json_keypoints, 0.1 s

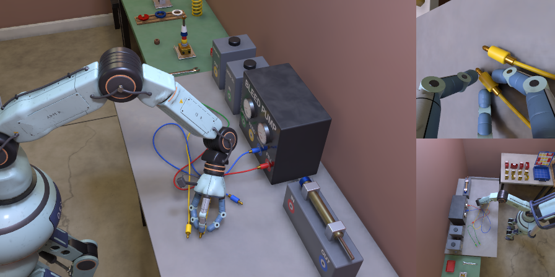R 487 -170 868, -28 -64 -72, 29 66 -70, 23, tips 0 -20 147, 18 8 146, -17 8 146. Base. Camera 363 -894 1931, 13 70 -70, 99 -17 1
{"arm": {"points": [521.4, -94.1, 954.2, 481.0, -184.6, 883.2, 493.6, -156.3, 853.1], "thumb": [0.0, -20.2, 146.7], "index": [17.7, 7.9, 146.3], "middle": [-17.2, 8.2, 146.0]}, "base": [0.0, 0.0, 0.000]}

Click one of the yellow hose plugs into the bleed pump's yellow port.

{"arm": {"points": [521.2, -94.6, 953.0, 482.3, -181.8, 878.4, 491.9, -160.0, 855.4], "thumb": [0.0, -17.2, 146.7], "index": [8.7, 4.9, 147.3], "middle": [-7.2, 4.3, 147.0]}, "base": [0.2, 0.0, 0.000]}
